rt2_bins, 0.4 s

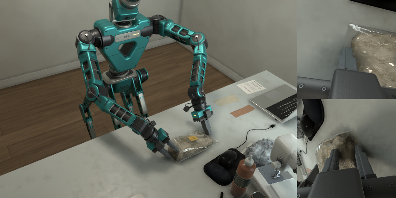R 695 -114 782, 47 58 -67, -16 -69 -71, 35. L 669 127 769, 58 6 -81, 10 -100 0, 0. Camera 1360 -750 1784, -64 46 -61, 55 83 5

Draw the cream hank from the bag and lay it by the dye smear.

0 128 128 121 127 129 128 194 128 128 128 128 128 128 255
